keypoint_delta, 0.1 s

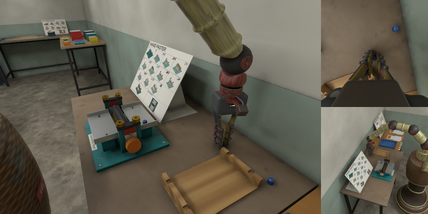R 200 409 487, 1 100 0, 99 -1 12, 14. Base. Camera 433, -2 49 87, 100 3 0

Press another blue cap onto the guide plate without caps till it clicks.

R500494499506500501493500500 B500500500
